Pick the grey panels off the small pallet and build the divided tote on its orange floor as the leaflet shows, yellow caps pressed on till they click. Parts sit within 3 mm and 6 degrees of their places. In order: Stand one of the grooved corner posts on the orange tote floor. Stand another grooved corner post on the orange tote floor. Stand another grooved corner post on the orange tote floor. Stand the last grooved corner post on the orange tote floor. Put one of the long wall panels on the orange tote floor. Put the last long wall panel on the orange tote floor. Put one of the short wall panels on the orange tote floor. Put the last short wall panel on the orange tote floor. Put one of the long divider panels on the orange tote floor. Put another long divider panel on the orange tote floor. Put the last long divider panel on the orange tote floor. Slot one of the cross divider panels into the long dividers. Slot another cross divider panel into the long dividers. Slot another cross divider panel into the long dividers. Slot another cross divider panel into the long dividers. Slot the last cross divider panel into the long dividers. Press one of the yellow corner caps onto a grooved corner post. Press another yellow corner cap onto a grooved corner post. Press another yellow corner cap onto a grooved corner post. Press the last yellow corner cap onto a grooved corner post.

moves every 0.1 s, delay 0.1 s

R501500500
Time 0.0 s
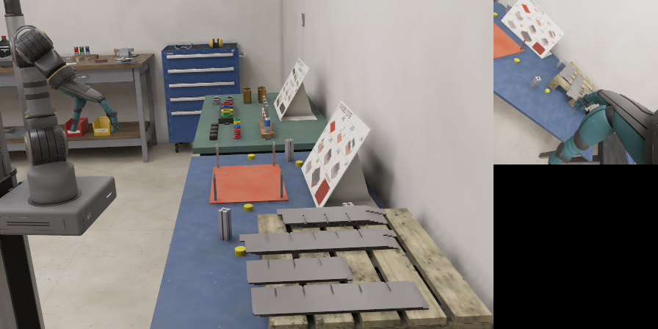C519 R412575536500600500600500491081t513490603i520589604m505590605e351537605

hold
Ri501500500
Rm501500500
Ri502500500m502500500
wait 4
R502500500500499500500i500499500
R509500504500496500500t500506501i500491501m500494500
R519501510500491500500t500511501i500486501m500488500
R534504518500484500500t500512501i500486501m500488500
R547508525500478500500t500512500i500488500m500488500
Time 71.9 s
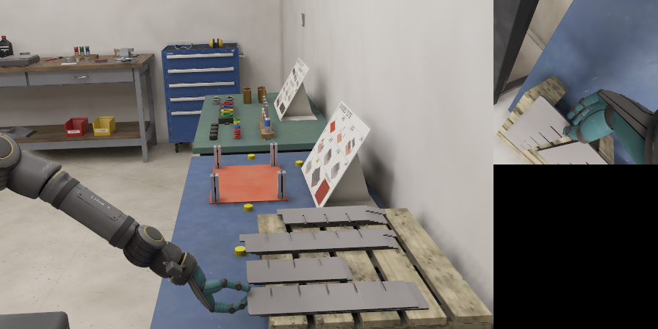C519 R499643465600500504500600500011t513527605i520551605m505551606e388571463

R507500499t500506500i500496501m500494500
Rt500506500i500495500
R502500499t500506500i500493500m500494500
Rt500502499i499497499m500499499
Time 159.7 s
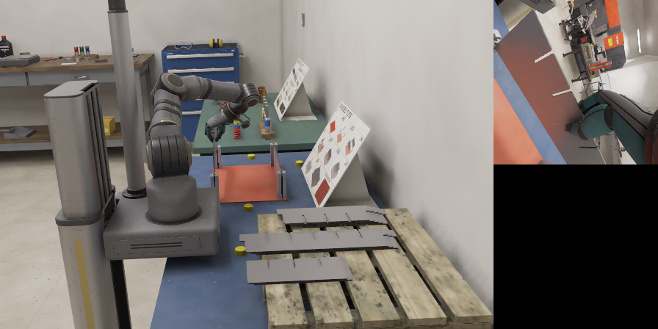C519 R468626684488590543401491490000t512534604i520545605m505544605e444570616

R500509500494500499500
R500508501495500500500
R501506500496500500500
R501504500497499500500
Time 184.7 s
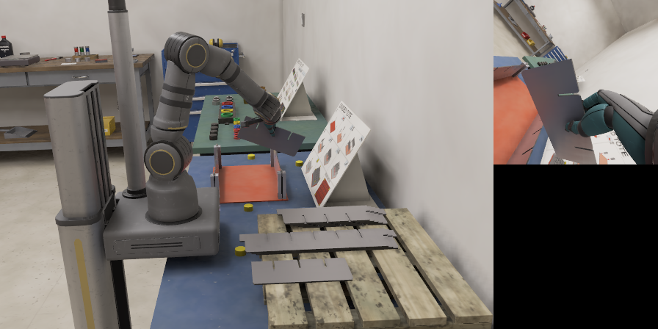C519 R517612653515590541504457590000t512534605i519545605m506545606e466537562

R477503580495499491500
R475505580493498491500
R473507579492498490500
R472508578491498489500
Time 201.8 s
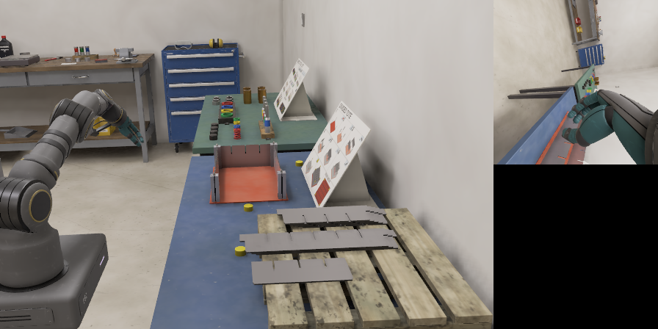C519 R406617651552585510489495599018t513524604i520554605m505555605e395572542

B486492500
hold
hold
hold
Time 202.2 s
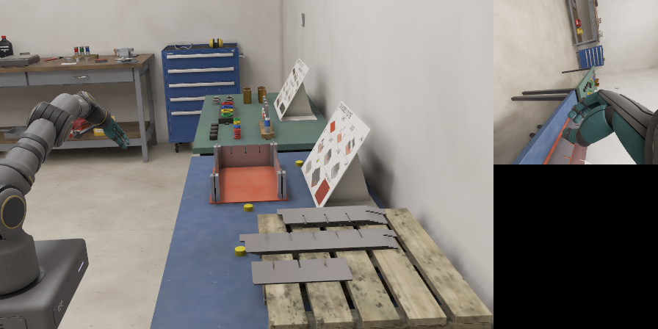C519 R399618646552585510489495599018t513524604i520554605m505555605e387573537

hold
hold
hold
R506499490502498502500
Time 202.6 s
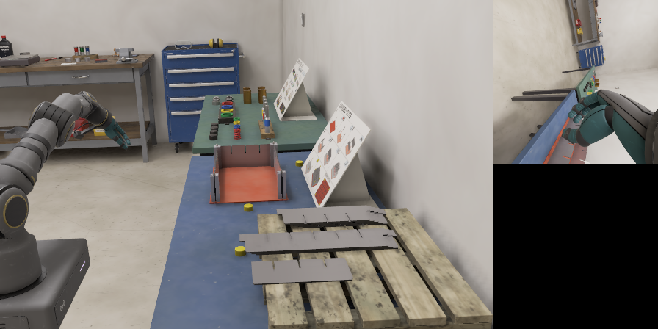C519 R399618646552585510489495599018t513524604i520554605m505555605e387573537

R511498479504495505500
R520498463508492510500
R527498448510489514500
R533500436512487517500
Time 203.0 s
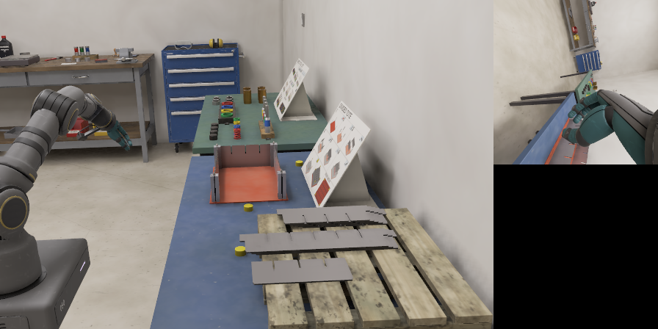C519 R402617640546587518484488598018t513524604i520554605m505555605e393564531

R536502429512485518500
R536504430511486516500
R534504435509487513500
R533502438507488510500
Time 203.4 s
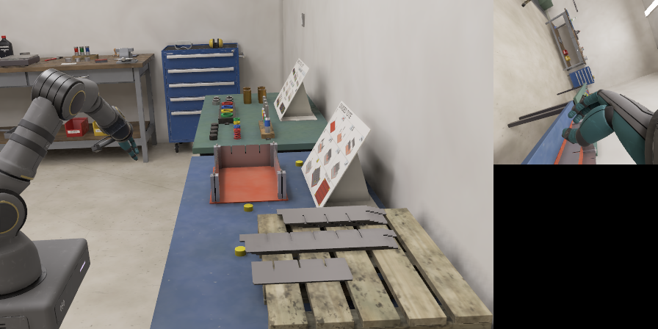C519 R413619619526590535472472592018t513524604i520554605m505555605e405550510

R535498437505487508500
R540493434503487504500
R543492432501488500500
R544494432497488495500
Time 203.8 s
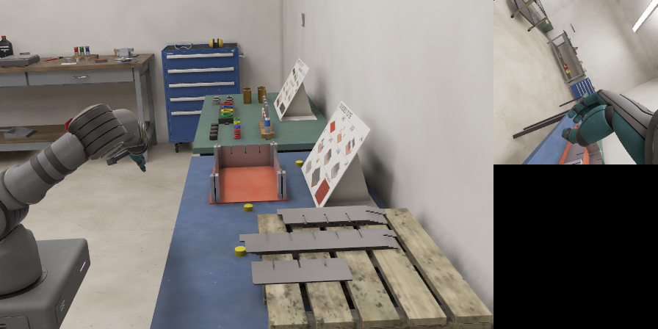C519 R423620599514590541463467586018t513524604i520554605m505555605e431564485

R543498432493489491500
R542501433489489487500
R542503433486489483500
R541504434483489479500
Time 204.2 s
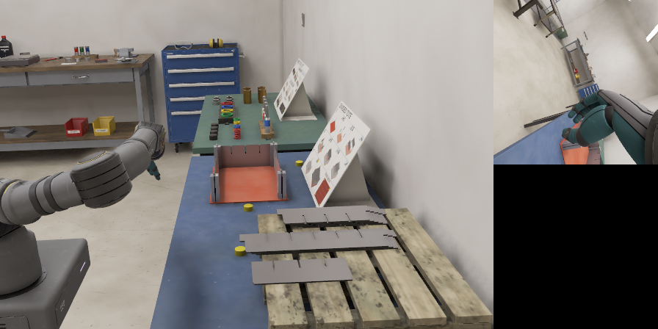C519 R437620577519591536450478583018t513524604i520554605m505555605e437581463

R541505434480490476500e485491470
R541506435478490474500
R541506435477491471500
R542507436475490469500
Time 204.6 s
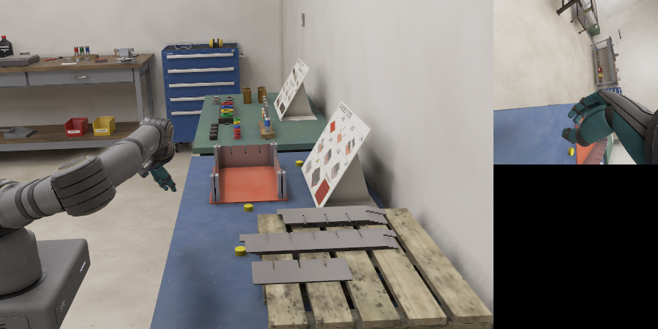C519 R451622556540589520438510578018t513524604i520554605m505555605e432579452

R542507436474490467500
R542508436473490466500e475475483
R542509435473490465500e474477483
R543509435472489464500e473478485
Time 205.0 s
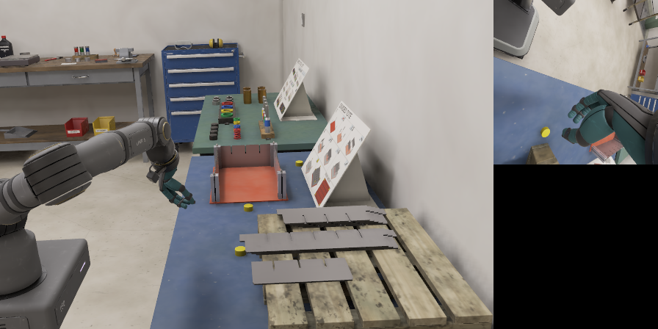C519 R465624535569572504442552563018t513524604i520554605m505555605e425571446

R543510435471489464500e472477487
R544510435471488464500e472479489
R544510434471488464500e474482491
R542510437473488466500e479488491
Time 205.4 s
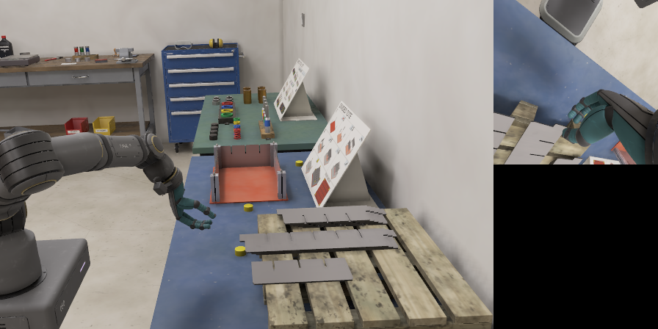C519 R479626514592540496464587535018t513524604i520554605m505555605e416565441

R538509443475489470500e486495491
R531507453479491476500
R524505465484493482500
R516503476490496488500
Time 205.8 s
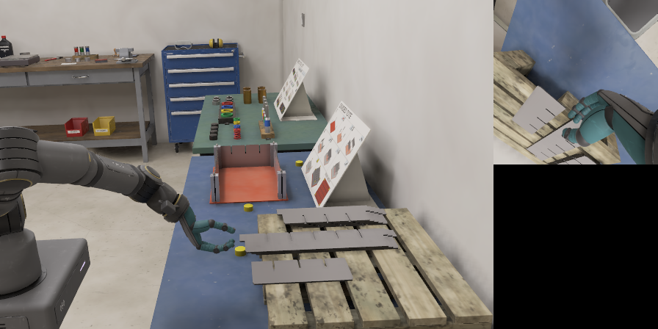C519 R491628496600508502492599507018t513524604i520554605m505555605e411562438

R509501487495498493500
hold
R501500498
hold
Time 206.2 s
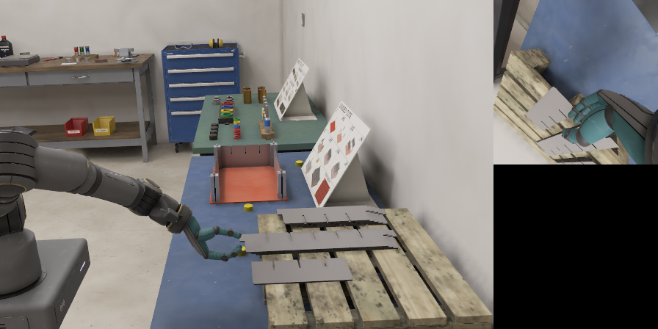C519 R494628492600500504500600500018t513524604i520554605m505555605e410563436

hold
hold
hold
R501500500
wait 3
R501508500
R502518500
